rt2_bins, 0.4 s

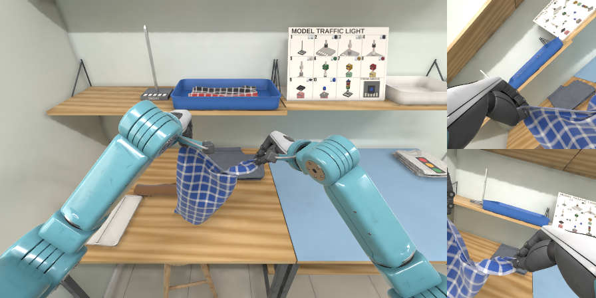R 567 -97 1145, 34 45 -83, 94 -14 31, 0, tips 13 41 125, 20 50 125, 4 49 125. L 572 97 1196, 41 1 -91, -91 -1 -41, 0, tips 15 -43 123, 21 -54 125, 4 -54 124. Base. Head 0 34. Camera 127 0 1479, 83 0 -56, 0 -100 0

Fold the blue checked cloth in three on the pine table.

0 127 135 112 152 134 126 255 128 128 128 128 128 128 128 128 128 129 123 143 128 121 128 255 128 128 128 128 128 128 128 128 128 128 128 128 128 128
